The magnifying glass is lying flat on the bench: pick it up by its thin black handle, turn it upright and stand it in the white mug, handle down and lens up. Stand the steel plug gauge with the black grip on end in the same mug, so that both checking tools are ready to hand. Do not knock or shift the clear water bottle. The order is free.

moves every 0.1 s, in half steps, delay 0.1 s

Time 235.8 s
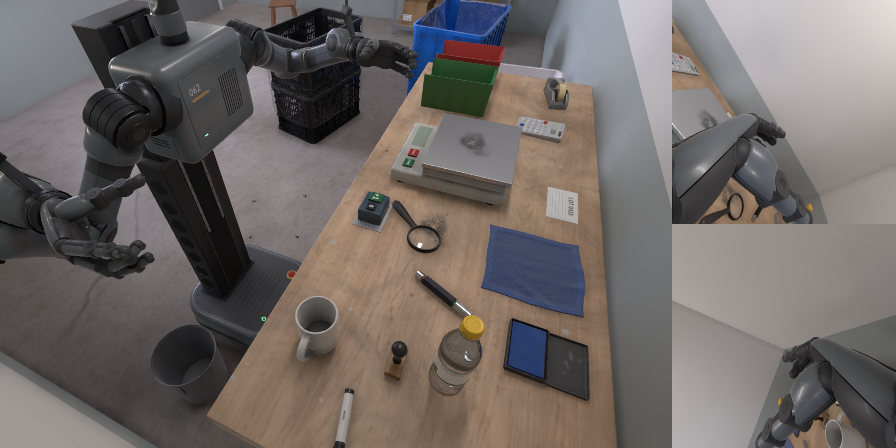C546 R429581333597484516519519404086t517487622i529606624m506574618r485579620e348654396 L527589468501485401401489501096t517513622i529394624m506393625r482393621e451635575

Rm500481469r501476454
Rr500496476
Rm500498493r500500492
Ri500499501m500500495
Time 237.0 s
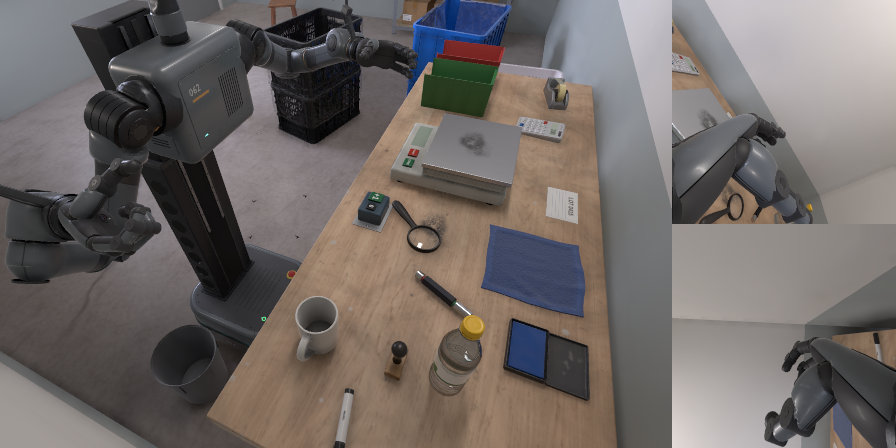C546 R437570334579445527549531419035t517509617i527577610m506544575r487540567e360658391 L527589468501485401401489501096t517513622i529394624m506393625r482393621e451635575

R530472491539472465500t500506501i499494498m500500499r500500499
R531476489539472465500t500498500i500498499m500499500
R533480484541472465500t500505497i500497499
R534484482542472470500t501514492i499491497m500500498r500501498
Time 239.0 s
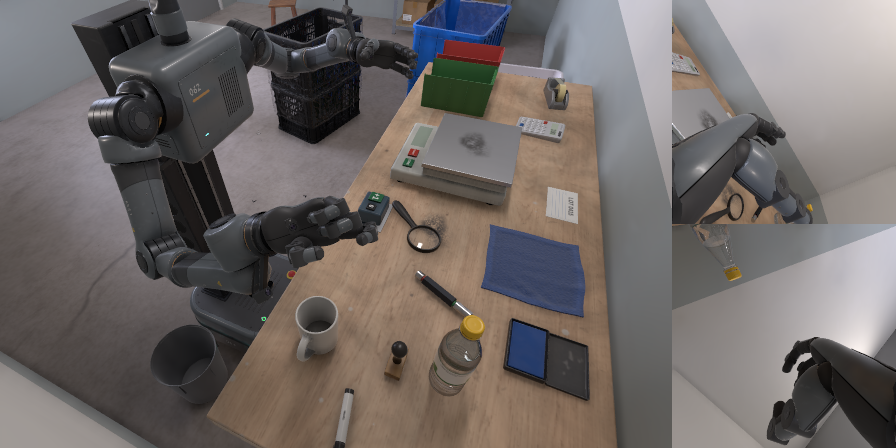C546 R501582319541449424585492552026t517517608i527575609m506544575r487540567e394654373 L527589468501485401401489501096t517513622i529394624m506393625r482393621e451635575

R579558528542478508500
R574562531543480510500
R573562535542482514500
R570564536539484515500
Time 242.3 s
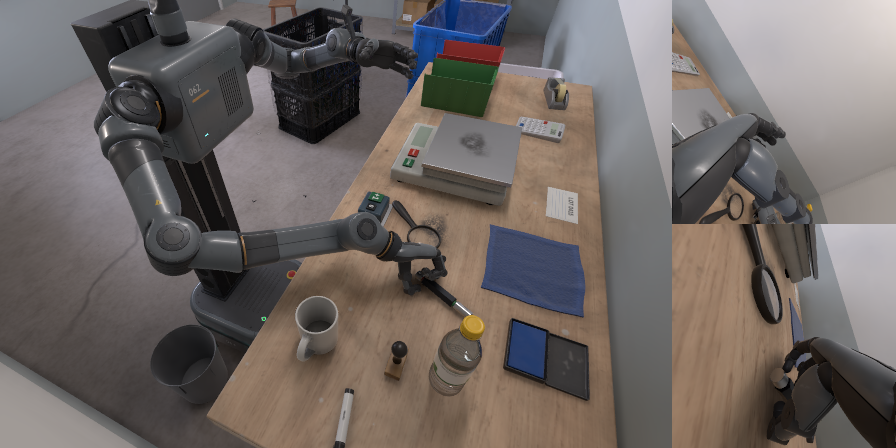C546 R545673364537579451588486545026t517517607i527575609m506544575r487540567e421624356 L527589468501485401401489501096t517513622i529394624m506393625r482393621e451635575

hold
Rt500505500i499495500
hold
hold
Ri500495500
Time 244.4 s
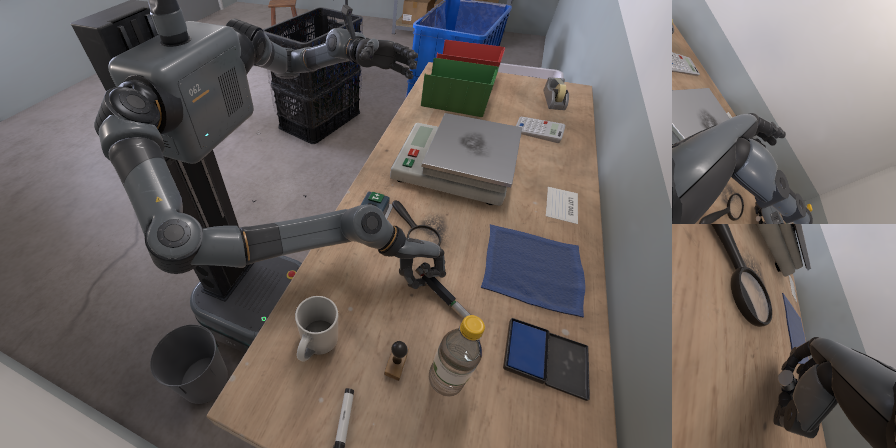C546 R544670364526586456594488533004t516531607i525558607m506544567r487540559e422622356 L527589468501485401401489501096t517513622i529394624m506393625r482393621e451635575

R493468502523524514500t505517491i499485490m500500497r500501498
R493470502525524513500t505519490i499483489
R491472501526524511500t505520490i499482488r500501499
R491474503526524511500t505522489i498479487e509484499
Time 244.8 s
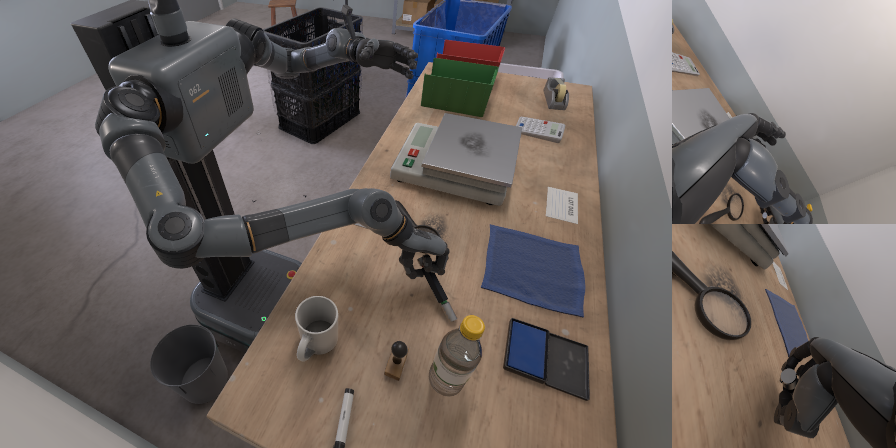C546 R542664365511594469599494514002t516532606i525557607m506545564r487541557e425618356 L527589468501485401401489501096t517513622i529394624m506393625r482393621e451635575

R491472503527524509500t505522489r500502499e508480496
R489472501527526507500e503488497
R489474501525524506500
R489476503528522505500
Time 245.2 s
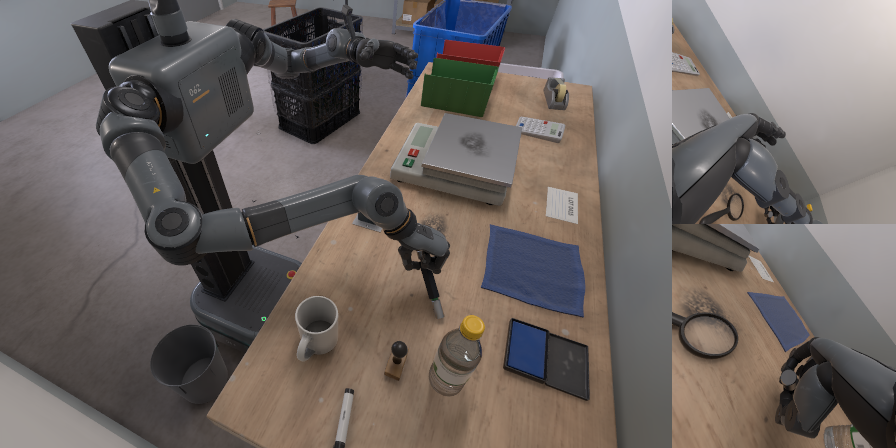C546 R540658366500599488600499495002t515532606i525556608m506545563r486543556e427615355 L527589468501485401401489501096t517513622i529394624m506393625r482393621e451635575

R489476503528524503500
R487478502528524503500
R487476500527522501500t507523488
R485472499527522501500
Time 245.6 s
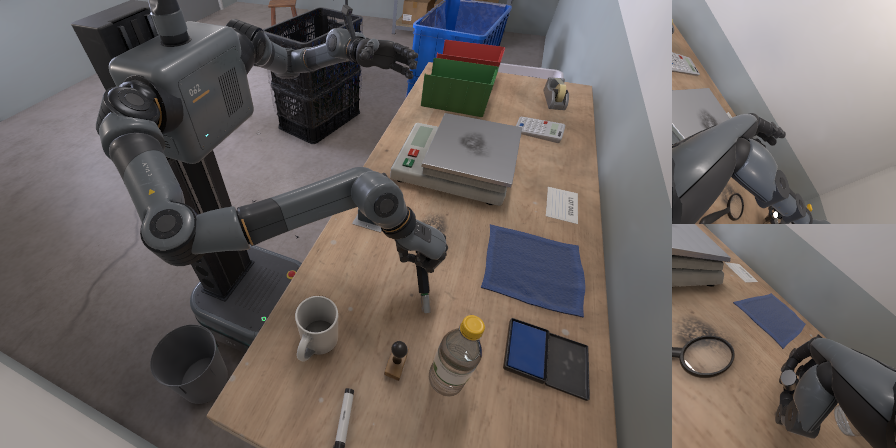C546 R537654367497599510597505478002t515532606i525556608m506545563r486543556e425615354 L527589468501485401401489501096t517513622i529394624m506393625r482393621e451635575

R482460496530522499500
R480444491530520497500
R472432482528520497500
R464428475528522497500
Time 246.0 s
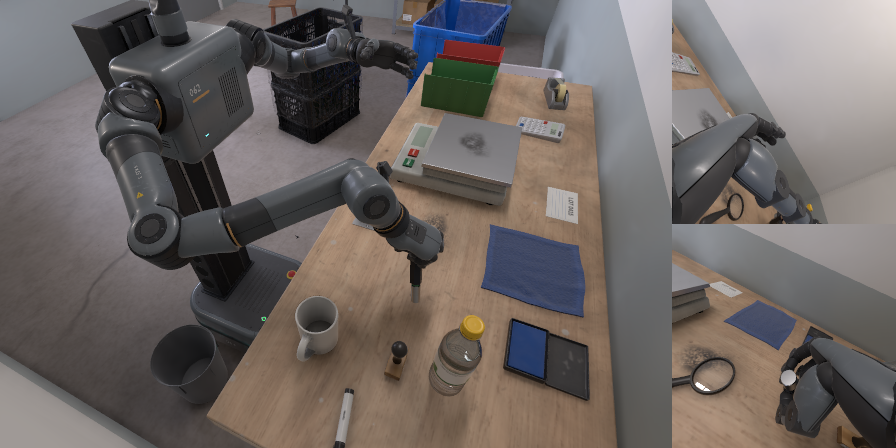C546 R533642366502594534592511463001t515532606i525556608m506545563r486543556e420614351 L527589468501485401401489501096t517513622i529394624m506393625r482393621e451635575

R454428468529522495500e448480474
R447432463530520493500
R440438459530518491500
R435446455530518491500
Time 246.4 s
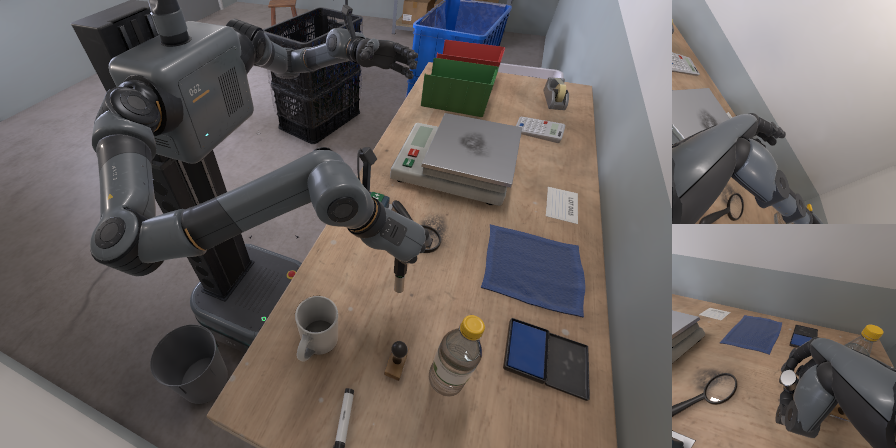C546 R524629360512586550587515453001t514532606i525556608m506545563r486543556e410611347 L527589468501485401401489501096t517513622i529394624m506393625r482393621e451635575

R430452451528520491500
R426460450529520489500
R425470448527518488500
R423480447525518487500
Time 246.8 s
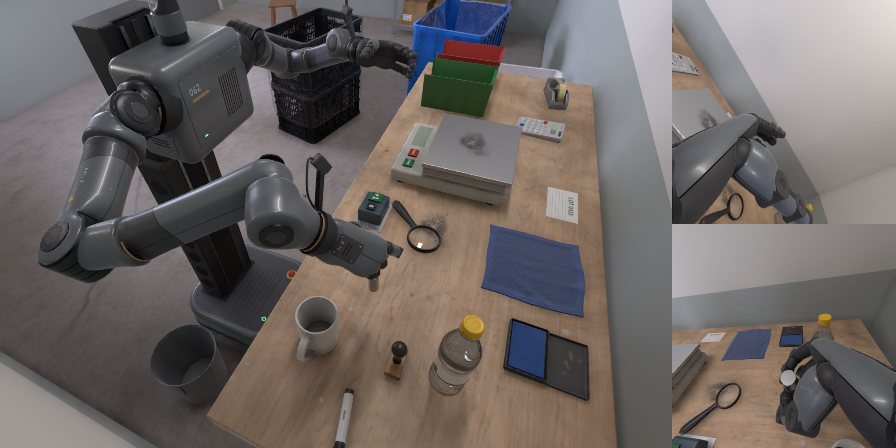C546 R509619350527571565581520444001t514533606i525556608m506545563r486543556e392609344 L527589468501485401401489501096t517513622i529394624m506393625r482393621e451635575

R420486444520518490500
R418492443515518494500
R416496442507520498500
R416498442503522499500
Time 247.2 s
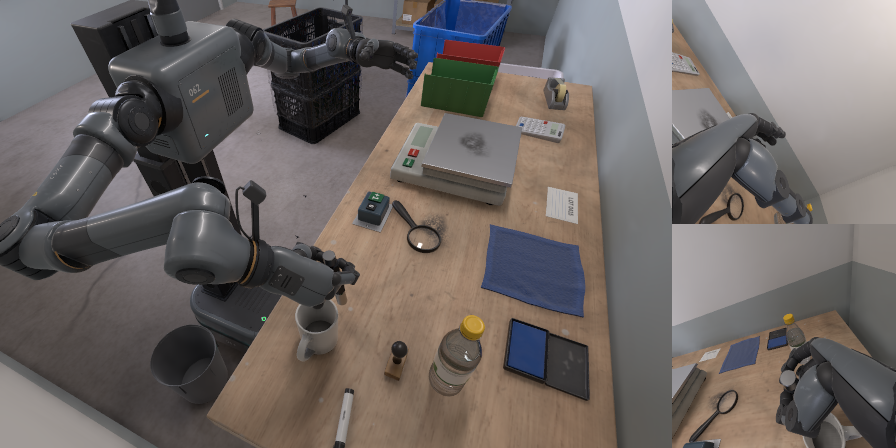C546 R492616338541560569574523436001t514533607i525556608m506545563r486543556e372608345 L527589468501485401401489501096t517513622i529394624m506393625r482393621e451635575

R426500450500520500500t509523487i499480485
R445500463499514502500
R468500477499508502500
hold
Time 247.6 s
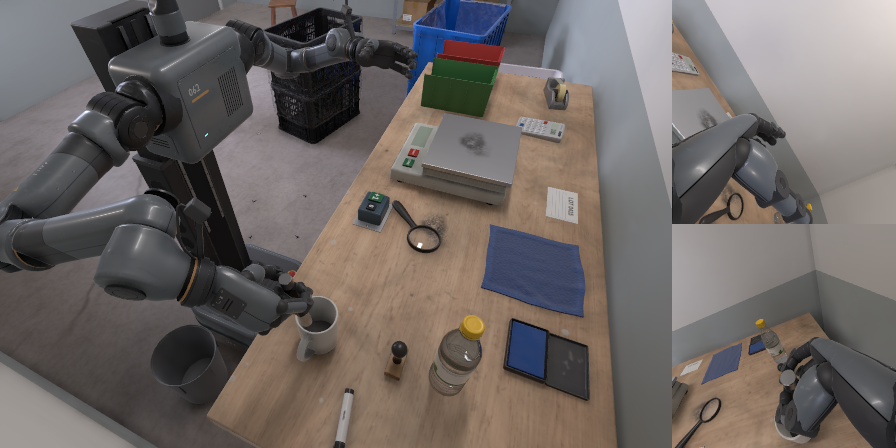C546 R479616328550560563565523427001t515533607i525556608m506545563r486543556e359609350 L527589468501485401401489501096t517513622i529394624m506393625r482393621e451635575

hold
hold
hold
R509502509501504504500
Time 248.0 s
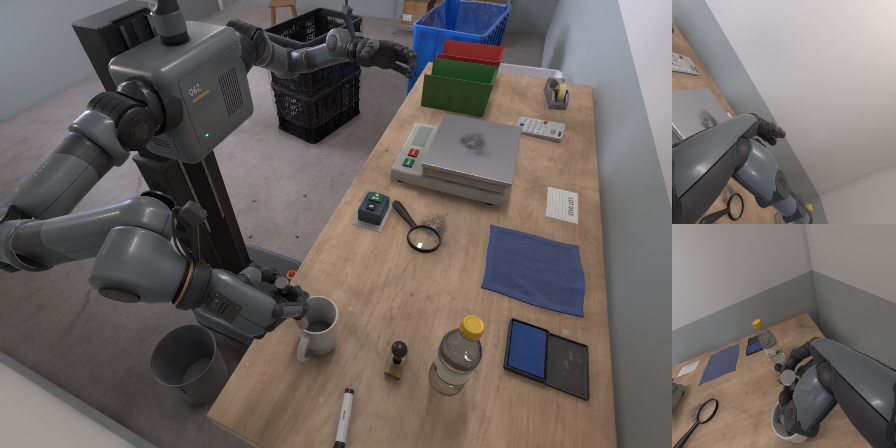C546 R478616327550560563564523427001t516533607i525556608m506545563r486543556e358610350 L527589468501485401401489501096t517513622i529394624m506393625r482393621e451635575

R522506522501506509500
R537510535502508513500
R544518540501510517500e522450484
R532532530500508513500e514462490
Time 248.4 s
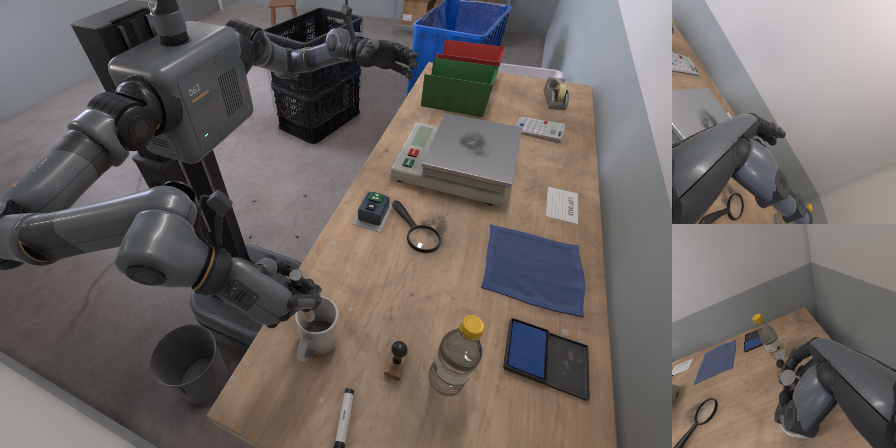C546 R484618333548563561558529424001t516533607i525556608m506545563r486543556e360605349 L527589468501485401401489501096t517513622i529394624m506393625r482393621e451635575

R516544514500506506500
R506556502
R500562494
R499566491
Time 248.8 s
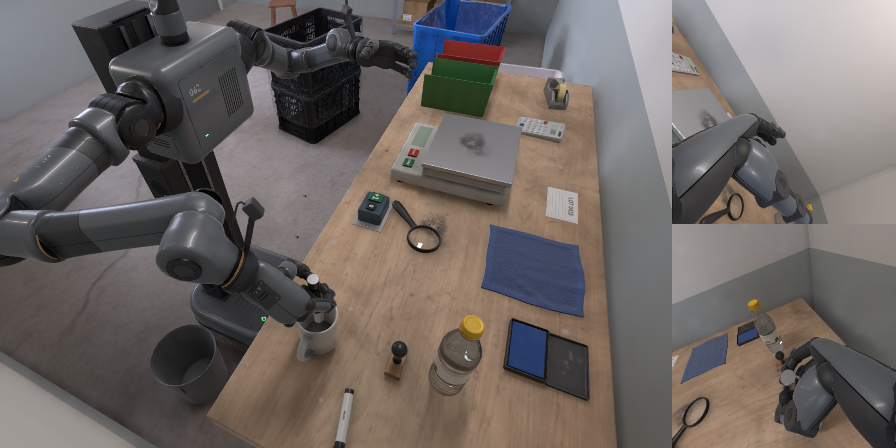C546 R487629335547565559554532422001t516533607i525556608m506545563r486543556e362601347 L527589468501485401401489501096t517513622i529394624m506393625r482393621e451635575

R501564492
R500554494
R499540496
R498526499
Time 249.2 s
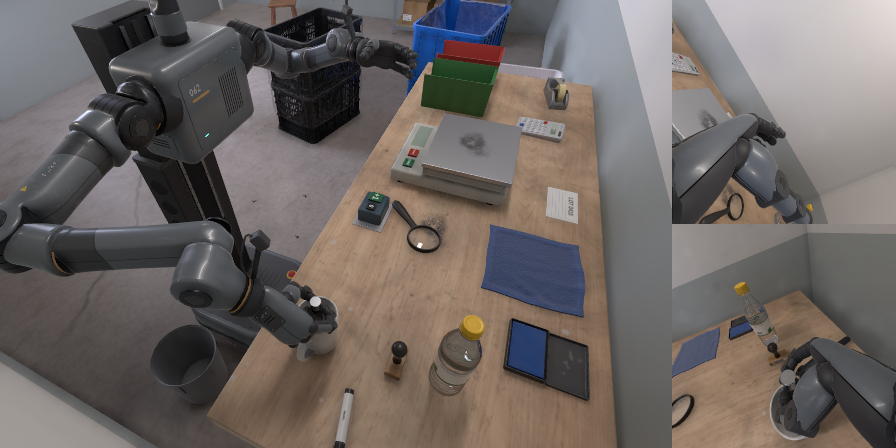C546 R487643333547565560554532422001t516533607i525556608m506545563r486543556e362608348 L527589468501485401401489501096t517513622i529394624m506393625r482393621e451635575

R498512499
R500504500
R500500500
hold
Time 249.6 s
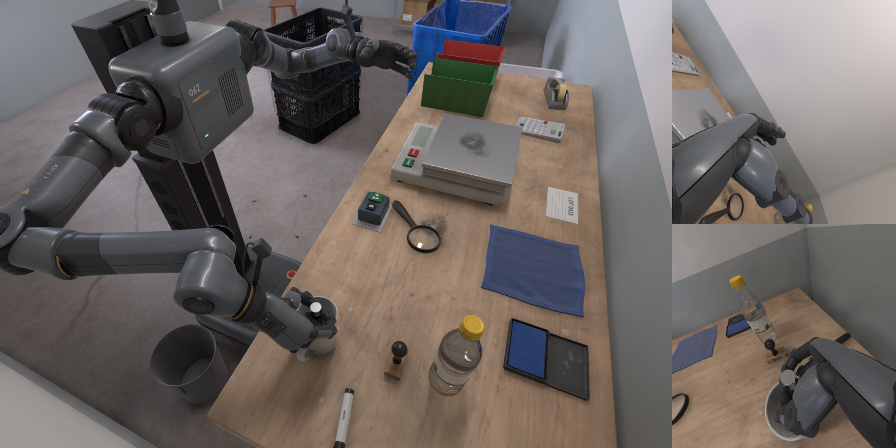C546 R487645333547565559554532422001t516533607i525556608m506545563r486543556e362609348 L527589468501485401401489501096t517513622i529394624m506393625r482393621e451635575

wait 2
R499504502
R499510502t506518491i499484489
Rt502506498i499494497
Rt500499500i500500501
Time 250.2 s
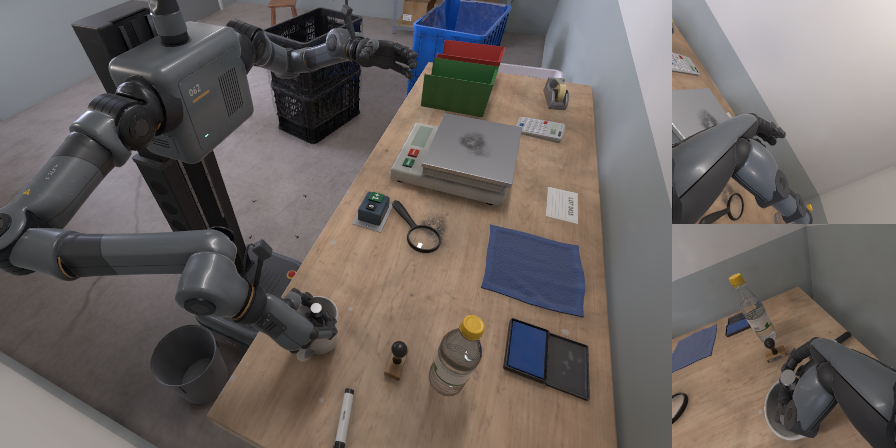C546 R487646334548565559554531422001t516532607i525556608m506545563r486543556e362609348 L527589468501485401401489501096t517513622i529394624m506393625r482393621e451635575

Rt500499500i500501500
Rt500499499i500501499
Rt500498499i500502499
Rt501495500i501507500m500500502r500499502
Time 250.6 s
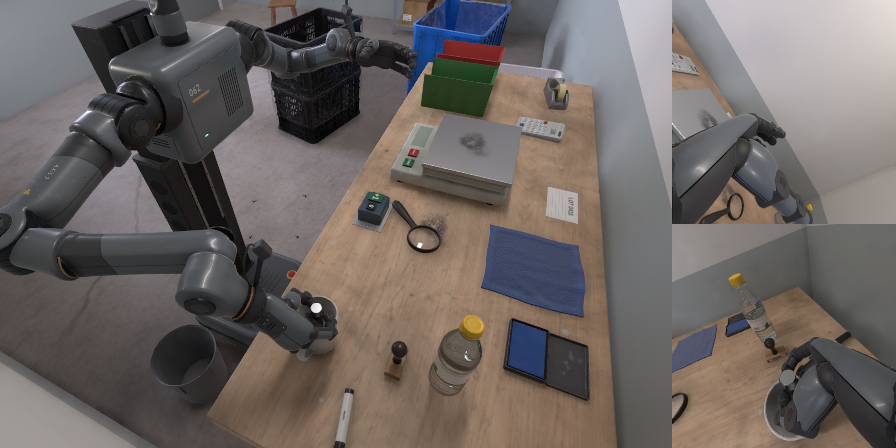C546 R487646334548565559554531422005t515530607i525558609m506544563r486543556e362609348 L527589468501485401401489501096t517513622i529394624m506393625r482393621e451635575

Rt501489500i501514500m500498505r500498505
Rt501489502i501514500m500500507r500497506
R500500500t501494500i501508500m500500506r500498507
Rt501499500i500502500m500501506r500499505
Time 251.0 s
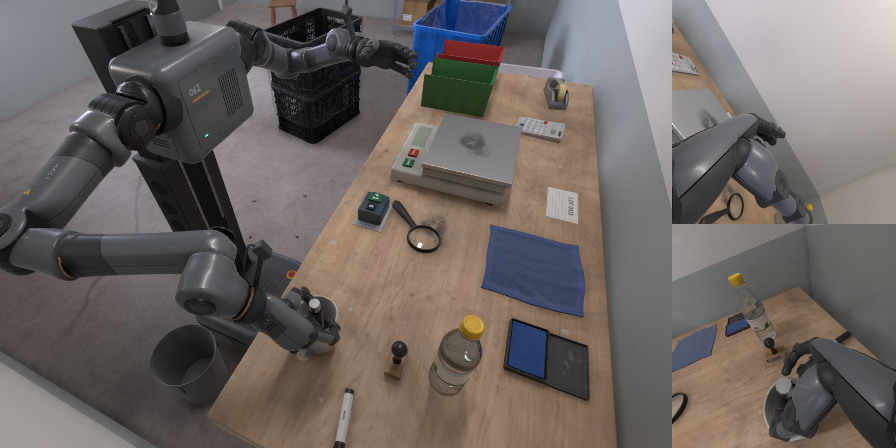C546 R487646334547565559554532422022t516519608i526572609m506544569r487541561e362609348 L527589468501485401401489501096t517513622i529394624m506393625r482393621e451635575

Rt501502499m500500505r500500504
Rt500498500i500503500
R499494497t500496500i500505500
R496484494
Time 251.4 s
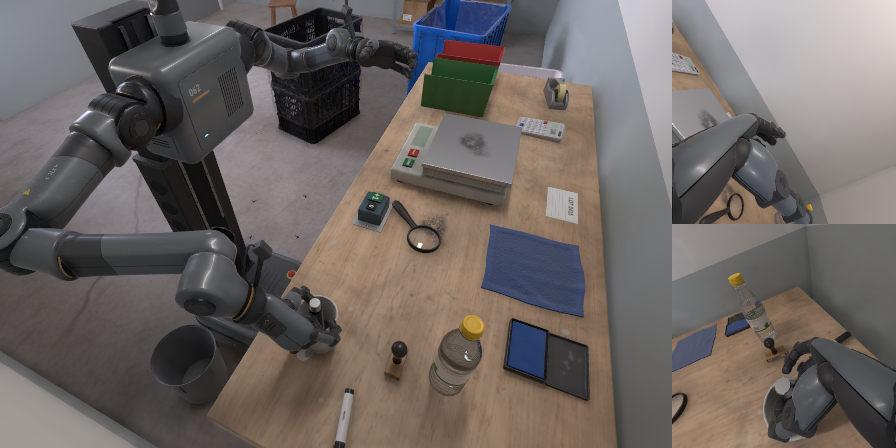C546 R487646333547565559554532422025t517517607i527575609m506544575r487540566e362609348 L527589468501485401401489501096t517513622i529394624m506393625r482393621e451635575

R489470488
R486458485
R485448480
R484444480
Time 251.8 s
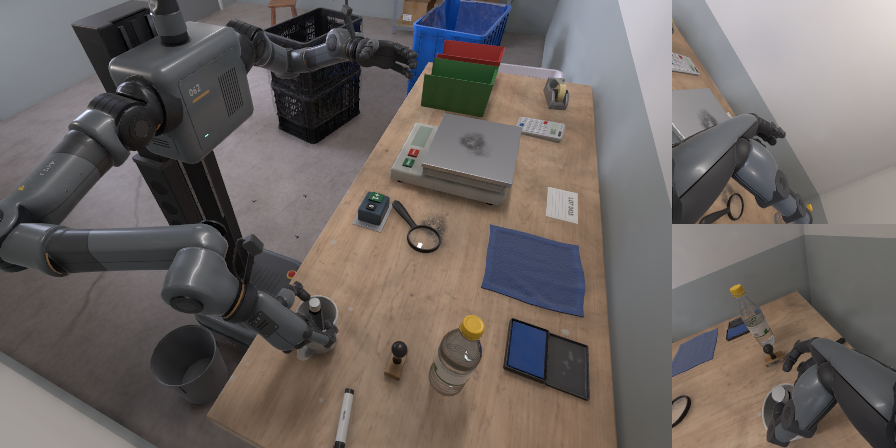C546 R485637330548565559554531422028t517516608i527577609m506544575r487540566e361606348 L527589468501485401401489501096t517513622i529394624m506393625r482393621e451635575

R486454485e496476499
R491468489
R496484494
R499494497
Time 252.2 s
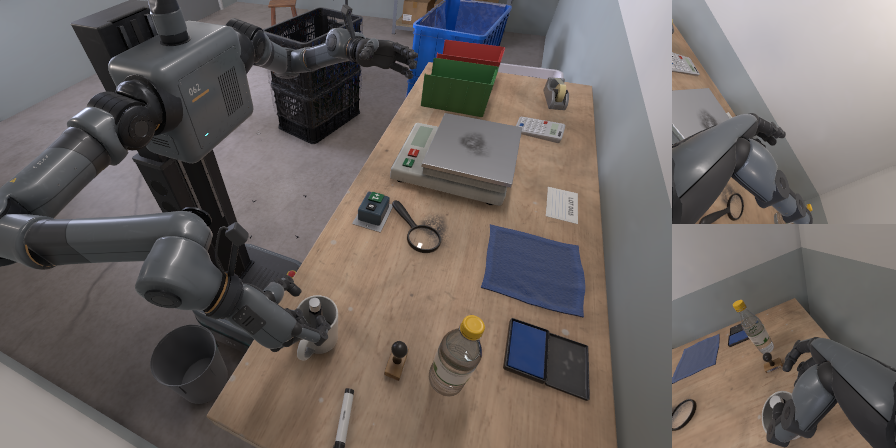C546 R483630328548565559554531422028t517516608i527577609m506544575r487540566e360603348 L527589468501485401401489501096t517513622i529394624m506393625r482393621e451635575

hold
hold
R511496516493492502500t501503500i500497500
R527492534485482501500t500505500i499495500
R546486558477470501500
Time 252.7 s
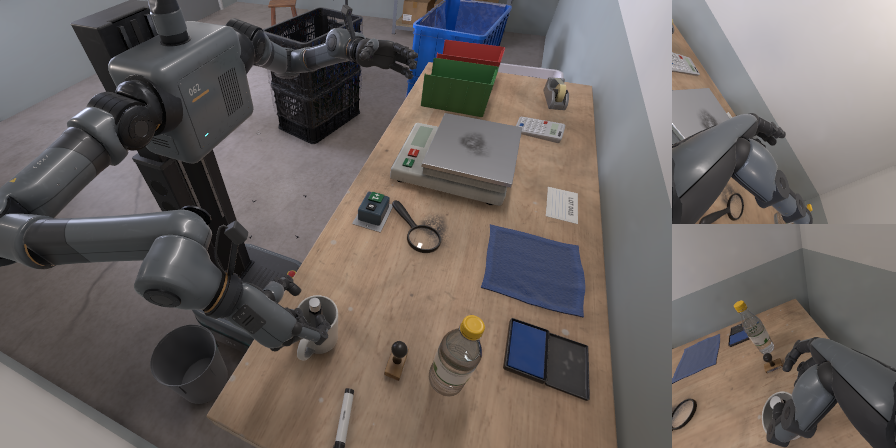C546 R484629330545567559557529423026t517517608i527576609m506544575r487540566e362601347 L527589468501485401401489501096t517513622i529394624m506393625r482393621e451635575

R559486577470462503500t500502500
R566488585466458501500t501508498i500492497m500500498r500500498
R568492588468460502500t501500500i500499500m500500501r500500501
R568496592470462503500t500504499i499494498m500500499r500500499
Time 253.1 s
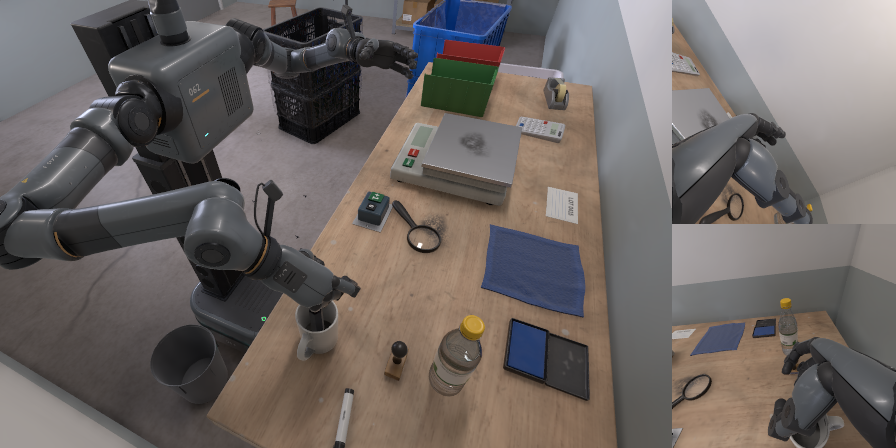C546 R494627343530579554575516435019t517521607i526571608m506544574r487540566e371601345 L527589468501485401401489500096t517513622i529394624m506393625r482393621e451635575

R568500592470462501500t499497501i500503502m500500501r500500501
R568506592470464501500
R567512590472464501500
R566518592472464501500t500499500
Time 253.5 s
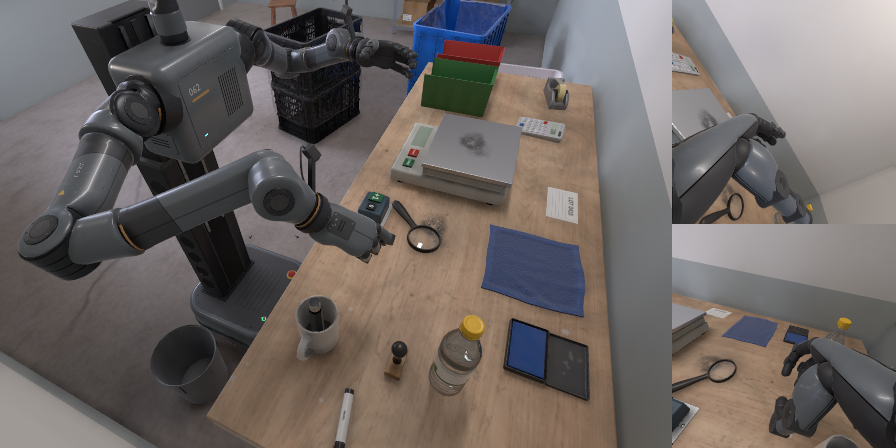C546 R508628363515590541590505457018t517522607i526570609m506544575r487540566e391607343 L527589468501485401401489500096t517513622i529394624m506393625r482393621e451635575

R565524589472466501500
R561530588472466501500
R560536585473466499500
R559546583475468500500
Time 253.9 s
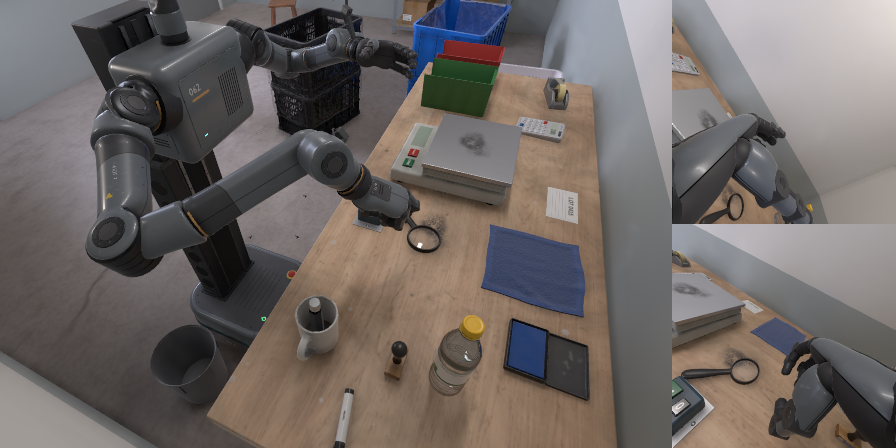C546 R522634382505597523598499482020t517521607i526571609m506544575r487540566e411611347 L527589468501485401401489500096t517513622i529394624m506393625r482393621e451635575

R554556577478474501500
R551566570487484500500
R546574564494492498500
R540580556
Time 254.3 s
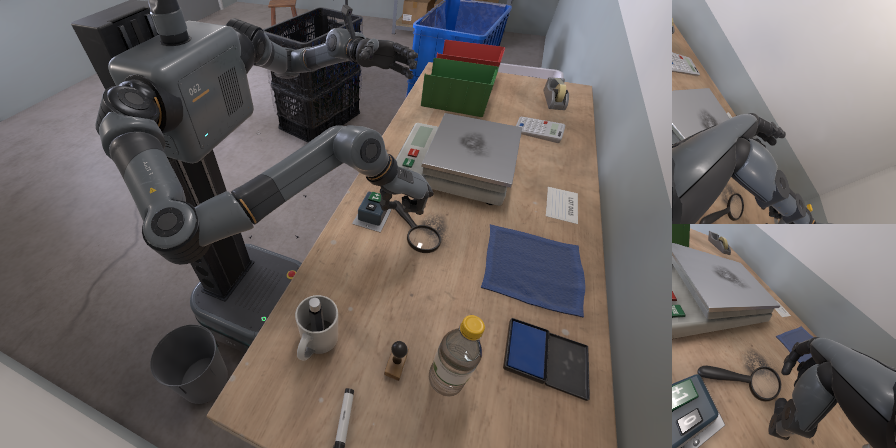C546 R534645398501600508600499501020t517521607i526571609m506544575r487540566e428615356 L527589468501485401401489500096t517513622i529394624m506393625r482393621e451635575

R534582545e530532537
R523570531e518524527
R515550520
R508524509
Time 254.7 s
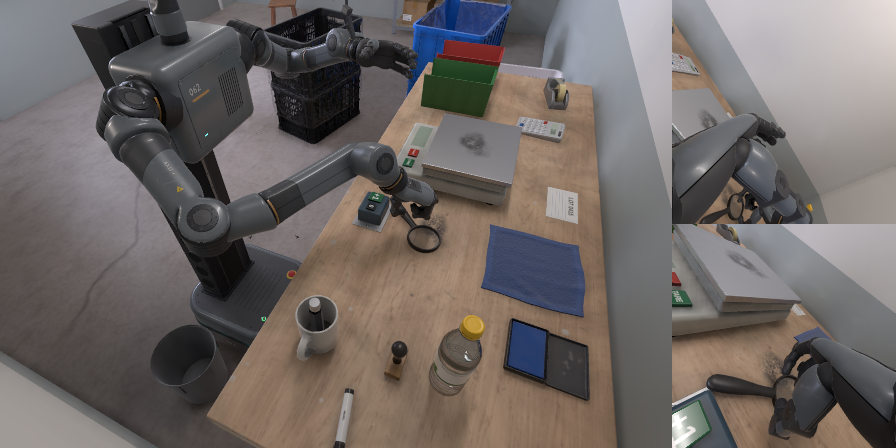C546 R541662409501600507600499503020t517521607i526571609m506544575r487540566e435621364 L527589468501485401401489501096t517513622i529394624m506393625r482393621e451635575

R501508503
hold
hold
R503506497
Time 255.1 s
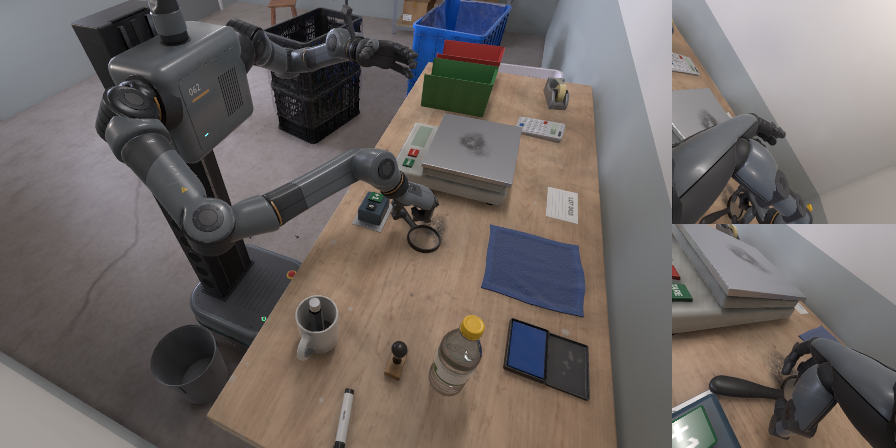C546 R542665410502600508600498503020t517521607i526571609m506544575r487540566e435623366 L527589468501485401401489501096t517513622i529394624m506393625r482393621e451635575

R508516496500498500500
R507528498500496500500
R504538499
R503538499500498500500
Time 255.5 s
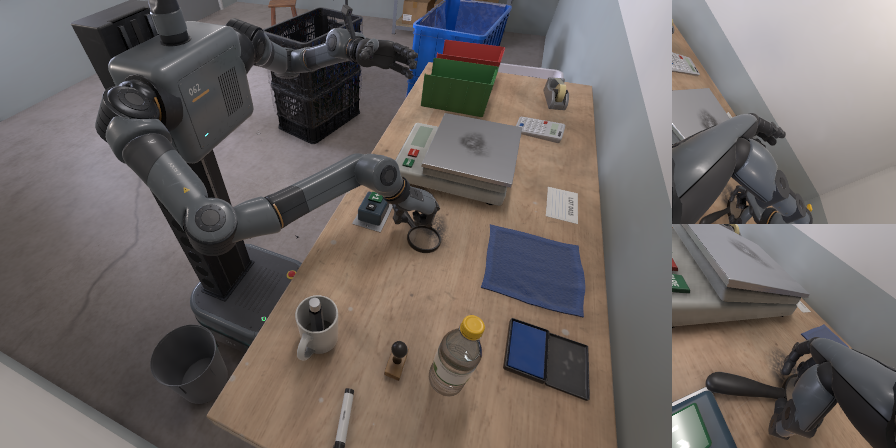C546 R543669409501600508600498504020t517521607i526571609m506544575r487540566e436624367 L527589468501485401401489501096t517513622i529394624m506393625r482393621e451635575

R501534498
R500522500
R499514502
hold
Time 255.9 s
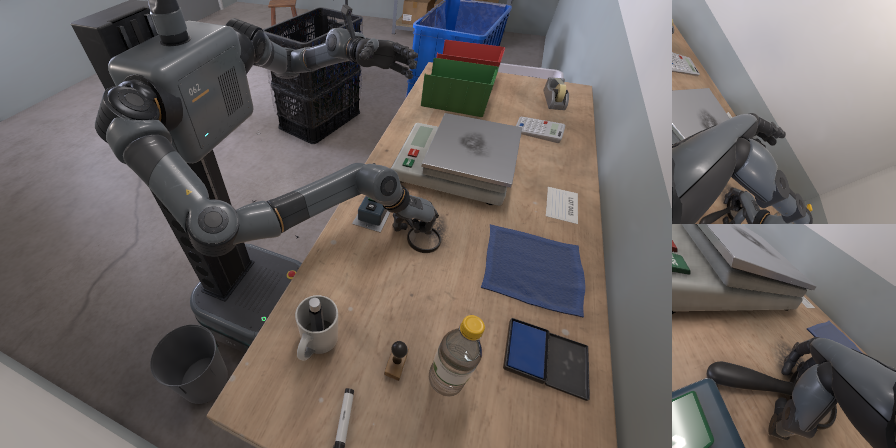C546 R544675409502600508600498505020t517521607i526571609m506544575r487540566e435626368 L527589468501485401401489501096t517513622i529394624m506393625r482393621e451635575

R500510500i500501500
hold
Rt500499501
Rt501502501i500498500
Rt500504501i499495500
hold
Ri499495500
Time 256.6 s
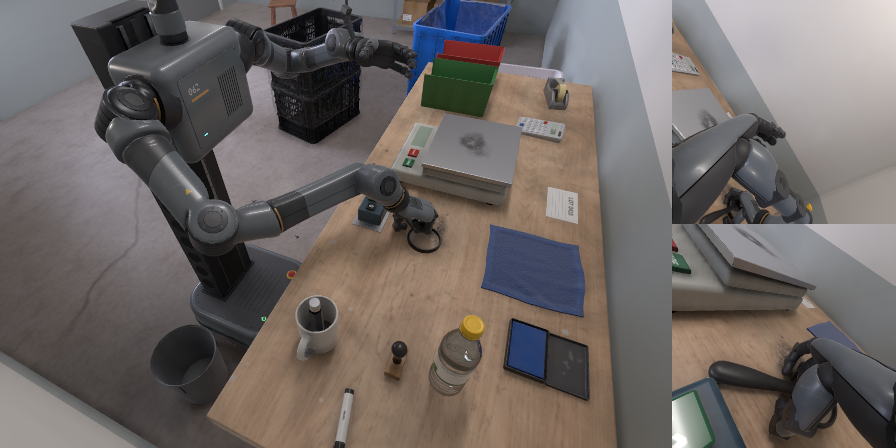C546 R543675409501600508600498505018t517522607i526570609m506544575r487540566e436626368 L527589468501485401401489501096t517513622i529394624m506393625r482393621e451635575

Ri499495500
Rt500503501
Rt500503501i499495500
Rt500504501i499495500
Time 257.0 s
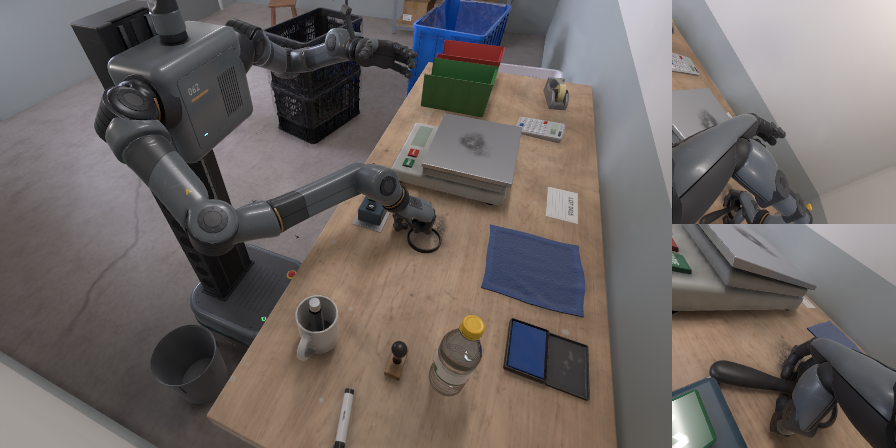C546 R543675409501600508600498505013t517524607i525563609m506544575r487540566e436626368 L527589468501485401401489501096t517513622i529394624m506393625r482393621e451635575

Rt500504501
Rt500504501
Rt500504501i500501500
Rt500504501
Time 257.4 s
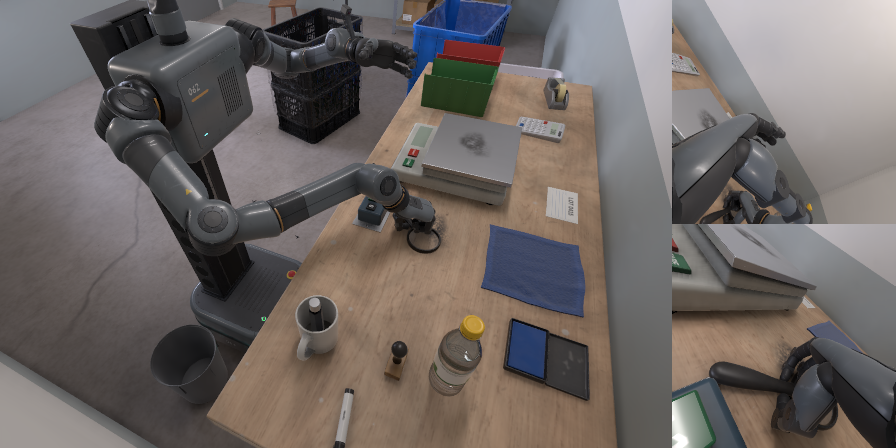C546 R543675409501600508600498505007t517527607i525559609m506544575r487540566e436626368 L527589468501485401401489501096t517513622i529394624m506393625r482393621e451635575

Rt501504499i500495498
Rt502513495i499486492m500500497r500500498
Rt503520491i498480487r500500497
R500508500t503522490i498480486m500500497
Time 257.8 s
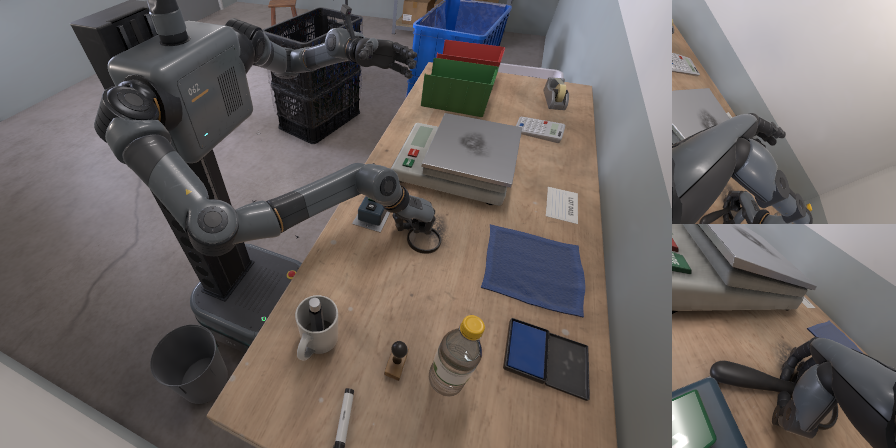C546 R543675409501600508600498505004t517530606i525557608m506544574r487540566e435626368 L527589468501485401401489501096t517513622i529394624m506393625r482393621e451635575

R500506500t504523490i498480487m500500497r500500497
R501502498m500500497r500500497
R501494498m500500497
R501478498498500499500t505522489i498480486m500500497r500500497
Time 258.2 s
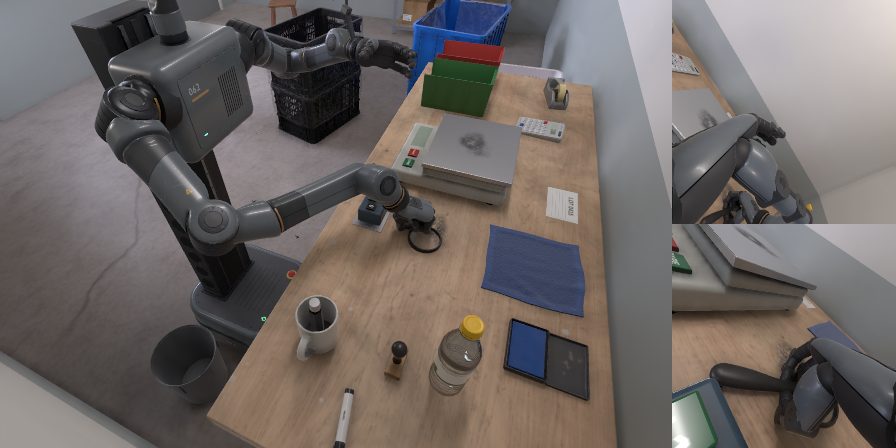C546 R543675410501600508600498505002t516532606i525556608m506544570r487540562e435626368 L527589468501485401401489501096t517513622i529394624m506393625r482393621e451635575

R500456500494502498500
R499428502484504497500i498480485m500500497r500501497
R499408502475504494500
R499396502470506494500t509521488m500500497r500501498e523448493
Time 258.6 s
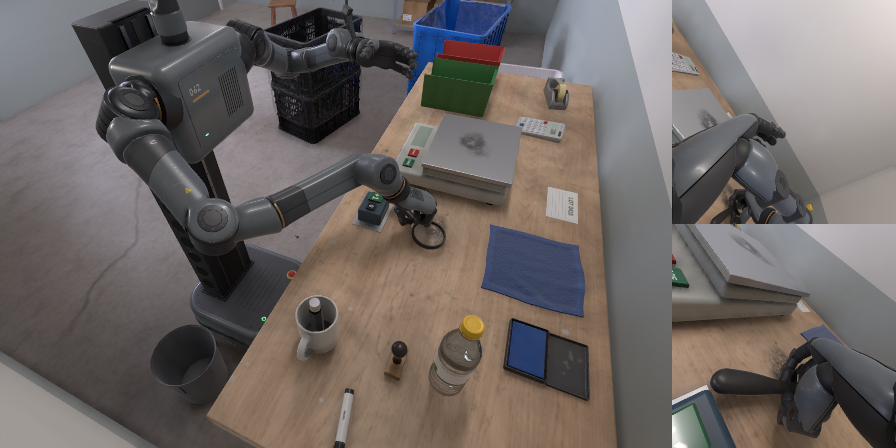C546 R544666409503600502600497503001t512533606i525556608m506544567r487541559e437623367 L527589468501485401401489501096t517513622i529394624m506393625r482393621e451635575

R499392502466506493500
R497392501464506494500
R493394496464506494500m500501499r500501499
R484400484464506494500
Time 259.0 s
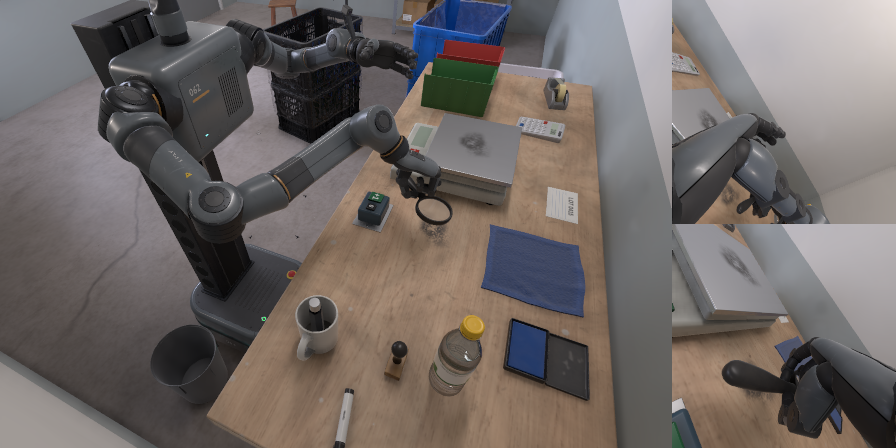C546 R544644408508597478600492500000t512533606i525556608m506544564r487542557e442612367 L527589468501485401401489501096t517513622i529394624m506393625r482393621e451635575

R472408470464506494500e506446489
R462416456461504496500e491450478
R454426447461504497500e480456472
R448436441463504496500t511521488e471462467
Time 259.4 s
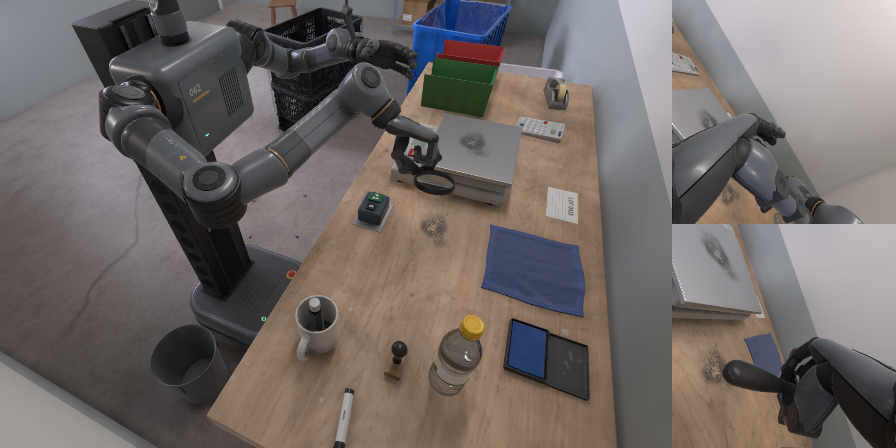C546 R537621400511585449599487500001t512533606i525556608m506545563r486543556e442599363 L527589468501485401401489501096t517513622i529394624m506393625r482393621e451635575

R442448434463504498500e458468461
R437460429463504498500e453472459
R437470424463504498500
R434482421462504500500
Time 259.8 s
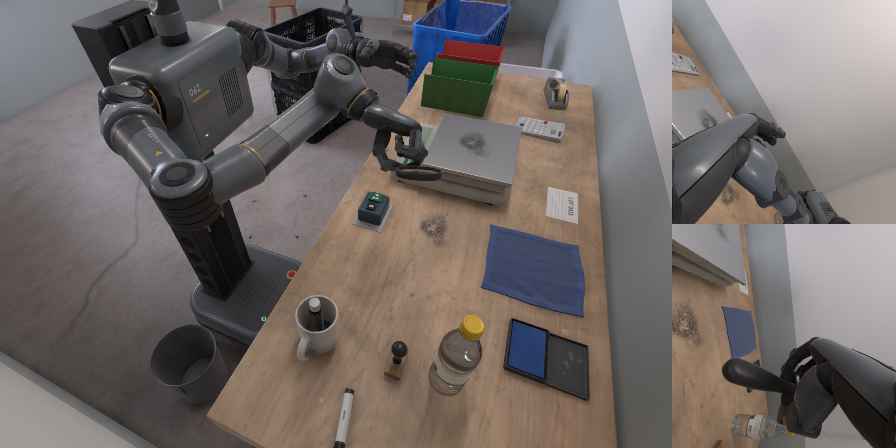C546 R526611387512570429599484501001t513533606i525556608m506545563r486543556e434594356 L527589468501485401401489501096t517513622i529394624m506393625r482393621e452635575

R432492420462502500500
R432504420461502502500
R432512420460502501500e416486468
R432522420460502501500e412486473
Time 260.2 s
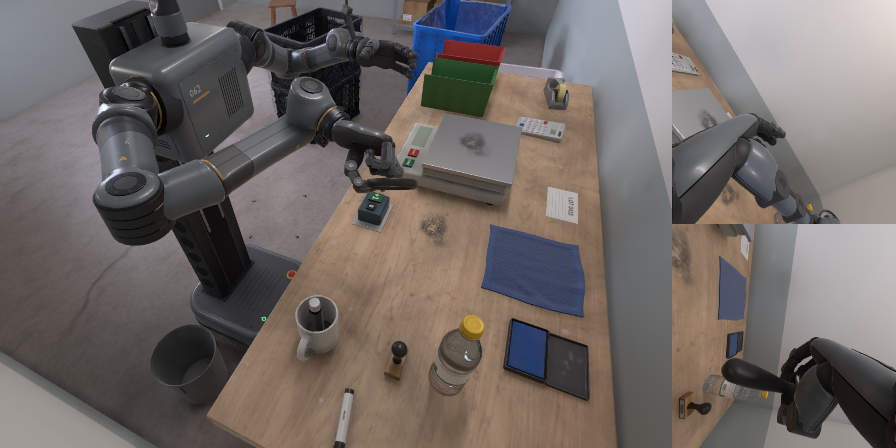C546 R512608369511547412599484504001t513533606i525556608m506545563r486543556e418592347 L527589468501485401401489501096t517513622i529394624m506393625r482393621e452635575

R432532420459502503500e411492477
R437540424463502504500e418500485
R443544430467502504500e432502494
R454540447475504504500e453500497
